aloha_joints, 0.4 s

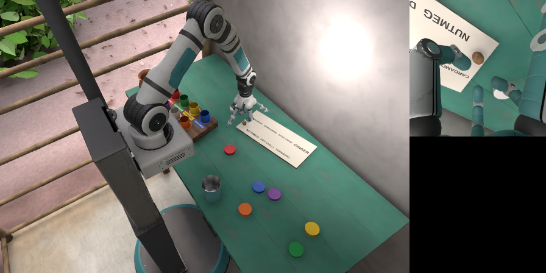R joints -13 50 105 0 25 -68, 551 117 74, 0 0 -100, 16 99 0, 40, tips 0 -28 133, 111 -36 131, 16 23 132, -16 23 133, -113 -37 129. Torso joints 890. Base. Camera -66 -694 1123, 28 59 -76, 86 -51 -9
[-0.232, 0.868, 1.830, 0.004, 0.444, -1.183, 0.25, 0.000, -0.028, 0.133, 0.111, -0.036, 0.131, 0.016, 0.023, 0.132, -0.016, 0.023, 0.133, -0.113, -0.037, 0.129, 0.890, 0.000, 0.000, 0.000]

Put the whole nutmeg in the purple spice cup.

[-0.235, 0.915, 1.809, 0.002, 0.418, -1.177, 0.26, 0.000, -0.028, 0.133, 0.113, -0.037, 0.129, 0.016, 0.023, 0.132, -0.016, 0.023, 0.133, -0.113, -0.037, 0.129, 0.890, 0.000, 0.000, 0.000]
